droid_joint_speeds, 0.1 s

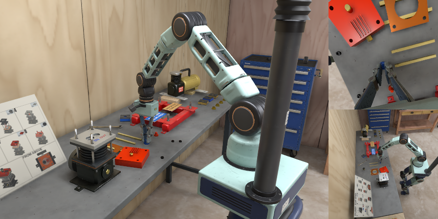R joints 6 44 -4 93 3 42 67, 562 -85 29, 1 -1 -100, 98 21 0, 10. Torso joints 396. Base. Camera -294 757 605, 62 -70 -34, -74 -67 2

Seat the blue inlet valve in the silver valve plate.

[-0.06, -0.23, -0.02, 0.04, 0.00, 0.18, 0.05, 0.99, 0.001, 0.000, 0.000, 0.00]
